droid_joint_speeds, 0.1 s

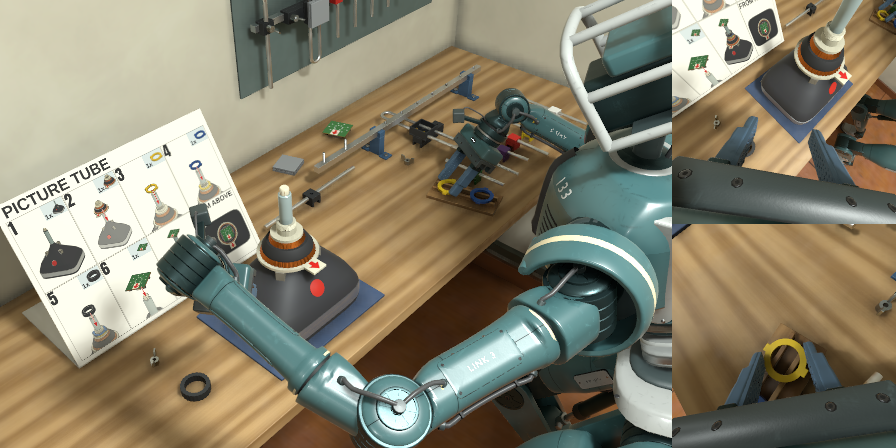R joints -4 44 11 126 -113 85 -22, 403 -286 790, 42 41 -81, 70 -71 0, 47. L joints 79 64 -56 76 -69 91 -56, 524 360 971, 21 -57 -79, -94 -33 -1, 62. Torso joints 274. Base. Camera -1 1006 1759, 36 -69 -63, -89 -46 -1

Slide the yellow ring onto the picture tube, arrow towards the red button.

[0.15, 0.10, 0.04, 0.09, 0.13, 0.15, 0.16, 0.66, 0.00, 0.00, 0.00, 0.00, 0.00, 0.00, 0.00, 0.43, 0.001, 0.000, 0.000, 0.00]
